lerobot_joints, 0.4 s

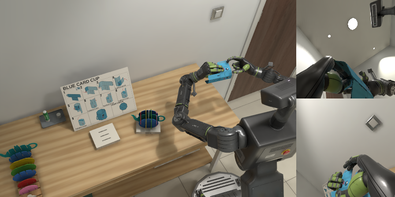R joints 62 53 -65 118 13 -8 145, 491 -28 382, 1 100 0, 99 -1 16, 63, tips 15 8 125, 24 85 125, 6 86 125, -10 40 66, -21 39 59. L joints 55 23 -52 64 3 79 71, 498 29 359, -15 -98 9, 16 -12 -98, 0, tips 15 -41 124, 23 -51 126, 7 -52 124, -10 -42 56, -22 -42 51. Torso joints 420. Base. Camera -552 822 1643, 59 -20 -79, -28 -96 3
{"right_j1.pos": 61.8, "right_j2.pos": 53.2, "right_j3.pos": -64.8, "right_j4.pos": 117.9, "right_j5.pos": 12.9, "right_j6.pos": -7.7, "right_j7.pos": 144.8, "right_grip.pos": 65, "right_thumb_x.pos": 14.9, "right_thumb_y.pos": 7.9, "right_thumb_z.pos": 124.7, "right_index_x.pos": 23.6, "right_index_y.pos": 85.4, "right_index_z.pos": 125.5, "right_middle_x.pos": 6.4, "right_middle_y.pos": 85.6, "right_middle_z.pos": 125.2, "right_ring_x.pos": -9.8, "right_ring_y.pos": 40.2, "right_ring_z.pos": 66.2, "right_little_x.pos": -21.4, "right_little_y.pos": 38.8, "right_little_z.pos": 59.4, "left_j1.pos": 54.9, "left_j2.pos": 23.4, "left_j3.pos": -51.6, "left_j4.pos": 63.9, "left_j5.pos": 3.4, "left_j6.pos": 79.3, "left_j7.pos": 71.4, "left_grip.pos": 0, "left_thumb_x.pos": 14.9, "left_thumb_y.pos": -41.4, "left_thumb_z.pos": 123.7, "left_index_x.pos": 23.4, "left_index_y.pos": -50.7, "left_index_z.pos": 125.8, "left_middle_x.pos": 6.8, "left_middle_y.pos": -51.7, "left_middle_z.pos": 124.4, "left_ring_x.pos": -10.5, "left_ring_y.pos": -42.3, "left_ring_z.pos": 56.0, "left_little_x.pos": -21.9, "left_little_y.pos": -41.6, "left_little_z.pos": 50.7, "t1.pos": 420.3, "forward.pos": 0.0, "left.pos": 0.0, "turn_left.pos": 0.0}

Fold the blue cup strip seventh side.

{"right_j1.pos": 58.3, "right_j2.pos": 50.9, "right_j3.pos": -63.4, "right_j4.pos": 116.6, "right_j5.pos": 11.0, "right_j6.pos": -7.6, "right_j7.pos": 143.4, "right_grip.pos": 65, "right_thumb_x.pos": 15.0, "right_thumb_y.pos": 8.0, "right_thumb_z.pos": 124.7, "right_index_x.pos": 23.6, "right_index_y.pos": 85.3, "right_index_z.pos": 125.3, "right_middle_x.pos": 6.5, "right_middle_y.pos": 85.8, "right_middle_z.pos": 125.1, "right_ring_x.pos": -9.8, "right_ring_y.pos": 40.3, "right_ring_z.pos": 66.2, "right_little_x.pos": -21.4, "right_little_y.pos": 39.2, "right_little_z.pos": 59.2, "left_j1.pos": 54.9, "left_j2.pos": 23.5, "left_j3.pos": -51.6, "left_j4.pos": 64.0, "left_j5.pos": 3.4, "left_j6.pos": 79.3, "left_j7.pos": 71.4, "left_grip.pos": 0, "left_thumb_x.pos": 21.4, "left_thumb_y.pos": -77.3, "left_thumb_z.pos": 103.2, "left_index_x.pos": 17.7, "left_index_y.pos": -31.2, "left_index_z.pos": 116.1, "left_middle_x.pos": 4.2, "left_middle_y.pos": -34.7, "left_middle_z.pos": 114.2, "left_ring_x.pos": -10.7, "left_ring_y.pos": -42.5, "left_ring_z.pos": 55.7, "left_little_x.pos": -21.5, "left_little_y.pos": -41.6, "left_little_z.pos": 50.6, "t1.pos": 420.3, "forward.pos": 0.0, "left.pos": -0.1, "turn_left.pos": 0.0}
